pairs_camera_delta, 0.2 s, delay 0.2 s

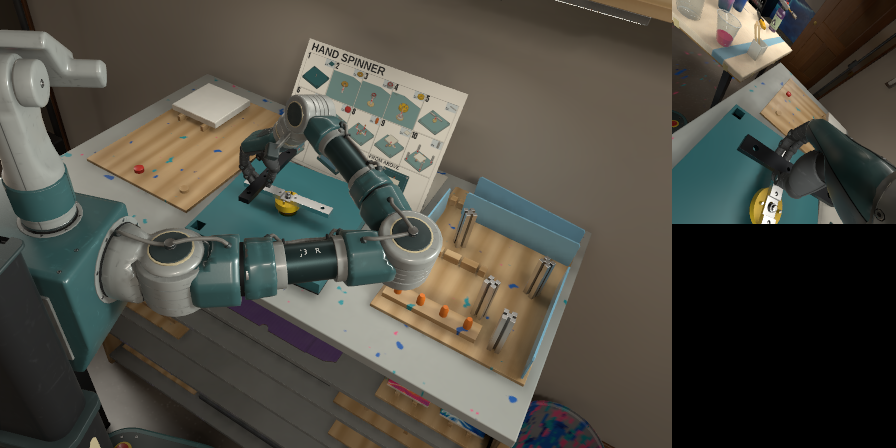R -159 -95 1141, -7 69 72, -89 -38 27, 18, tips 15 29 124, 24 62 125, 7 63 126, -10 42 56, -22 41 51. Base. Camera 1708, 9 -72 -68

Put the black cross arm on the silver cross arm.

position x=+40 y=+32 z=+3 rotation rx=+0.2 ry=-0.7 rz=-1.0 grip=-15 thumb thumb_x=+4 thumb_y=+31 thumb_z=-13 index index_x=-2 index_y=-15 index_z=-6 middle middle_x=-1 middle_y=-16 middle_z=-7 ring ring_x=+0 ring_y=+0 ring_z=+0 little little_x=+1 little_y=-1 little_z=+1
